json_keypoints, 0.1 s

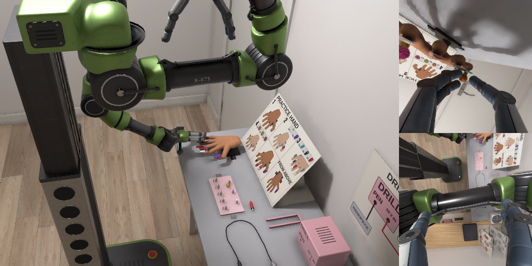R 277 -198 1628, 0 0 -100, 100 0 0, 126, tips 0 -75 146, 12 74 147, -12 74 147. L 430 330 857, 91 27 -31, -38 84 -39, 13, tips 0 15 146, 12 -14 146, -12 -16 147. Base. Camera 88 -982 2021, 19 74 -65, 98 -22 3
{"right": {"points": [276.9, -197.5, 1748.0, 203.5, -197.6, 1628.2, 349.6, -197.6, 1627.8], "thumb": [0.0, -74.8, 145.6], "index": [11.5, 73.6, 146.7], "middle": [-11.5, 73.6, 146.7]}, "left": {"points": [320.6, 298.1, 894.8, 423.6, 344.2, 850.8, 436.3, 316.2, 863.8], "thumb": [0.0, 15.4, 145.5], "index": [11.5, -14.2, 146.4], "middle": [-11.5, -15.9, 146.9]}, "base": [0.0, 0.0, 0.000]}

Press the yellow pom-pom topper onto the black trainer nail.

{"right": {"points": [276.8, -197.5, 1747.9, 203.4, -197.5, 1628.1, 349.5, -197.5, 1627.6]}, "left": {"points": [310.5, 295.4, 898.1, 413.5, 341.6, 854.2, 426.3, 313.1, 867.4], "thumb": [0.0, 15.4, 145.2], "index": [11.5, -14.5, 146.5], "middle": [-11.5, -16.6, 147.0]}}
